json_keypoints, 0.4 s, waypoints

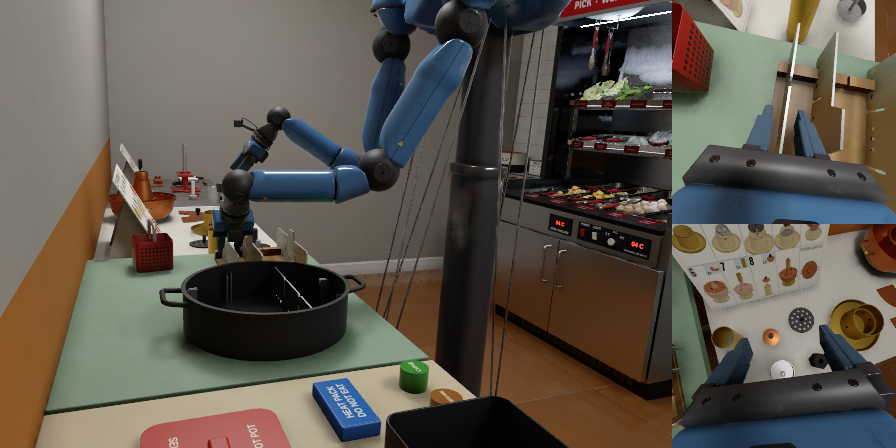R 523 -377 1007, 58 -21 -79, -6 -97 21, 94. L 570 11 862, 6 -61 -79, -99 -10 0, 32. Base. Camera 656 1339 1210, -26 -94 -21, -97 26 4
{"right": {"points": [453.5, -351.7, 1101.5, 526.3, -321.3, 994.6, 519.2, -432.4, 1018.9]}, "left": {"points": [562.6, 84.3, 956.7, 543.9, 8.1, 862.3, 595.5, 13.3, 862.1]}, "base": [0.0, 0.0, 0.000]}

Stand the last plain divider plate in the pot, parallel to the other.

{"right": {"points": [453.5, -351.7, 1101.3, 526.4, -321.3, 994.5, 519.2, -432.4, 1018.8]}, "left": {"points": [563.0, 84.4, 956.6, 560.2, 9.8, 862.1, 580.1, 11.8, 862.0]}}
